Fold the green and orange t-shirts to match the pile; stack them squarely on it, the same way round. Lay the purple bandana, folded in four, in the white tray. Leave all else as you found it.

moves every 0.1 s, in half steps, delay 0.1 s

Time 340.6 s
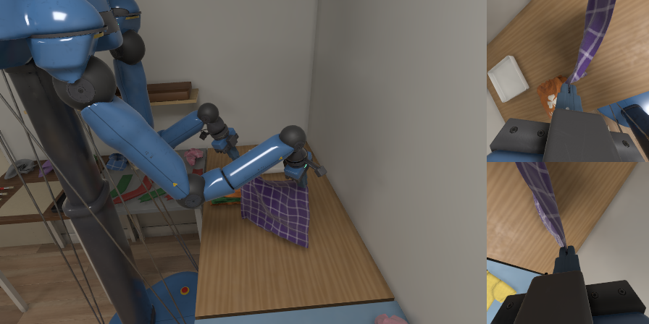C532 R546649440523592530557462573002e459621401 L489649484538592511445532423002e397631498

R483512475496498502500 L481512478498502503500
R479512473 L478512474498502503500
R479514473498500503500 L477514473498500503500
R479514473497500505500 L478514474498500503500
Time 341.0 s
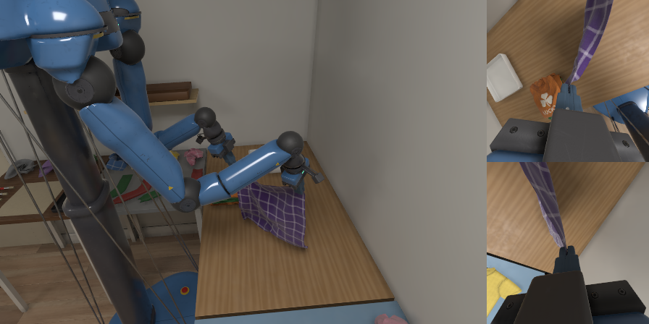C532 R542652434521593529557464574002e455623398 L485652479536593510444530423002e395630499

R479514473497500505500 L478516474498500503500
R478518472497500505500 L478518472497500505500
R476518471497500505500 L476518471497500505500
R474520470495500504500 L474518470497502505500
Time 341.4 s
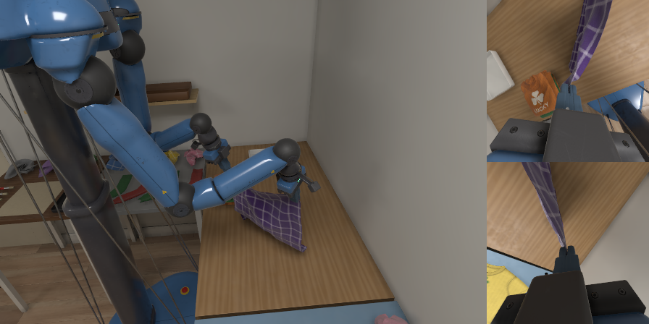C532 R537656428518595527558468575002e451625396 L480656473533594508444527422002e393630501

R475520468495500504500 L475520468497502505500
R475522468495500504500 L475522468497500505500
R476522471497498505500 L476522471498500503500
R477524473497498505500 L478524472497500505500
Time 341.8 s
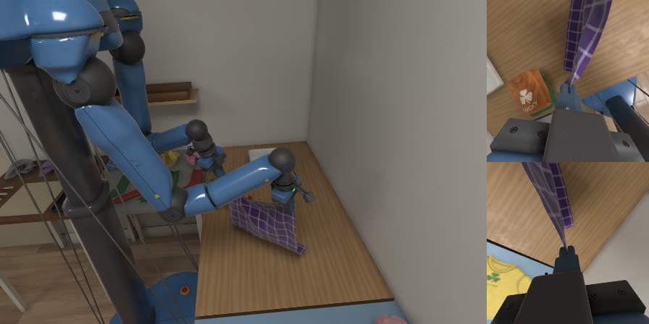C532 R532660421515596524559472576002e447627394 L474661466530595507443524422002e392630503

R479526473495500504500 L479526473498500506500
R480528476495500504500 L480528476498502506500
R480532476495500504500 L480530476497502508500
R482534477495500504500 L482534477497500508500
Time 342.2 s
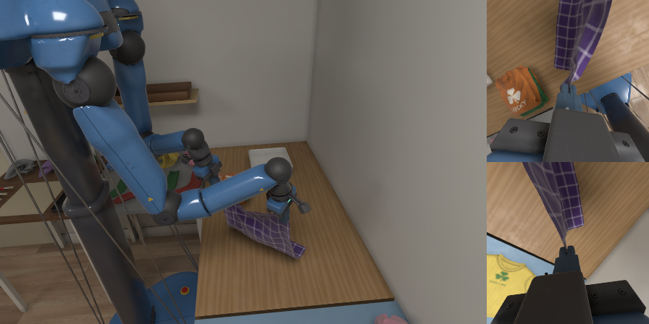C532 R527666416512597522560476576002e443628393 L470666460527596506441521422002e393630504

R482536477495500504500 L483536478497500508500
R482538479495500504500 L482538479497500508500
R484540480494500501500 L482538479497500508500
R486538481494500501500 L486536481498500506500
